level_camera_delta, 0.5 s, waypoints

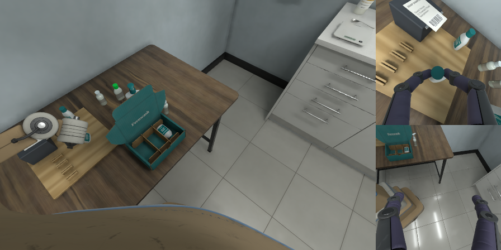R 434 317 105, -33 73 60, 85 -6 53, 126, tips 0 -74 146, 0 74 147. L -456 603 340, -54 75 38, 15 -35 92, 17, tips 0 16 145, 0 -18 146. Base. Head 12 57. Camera 731, 0 84 54, 100 0 0

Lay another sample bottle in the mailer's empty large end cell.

R500500500 L624507399524467449485t500472484i500540475 B500500500
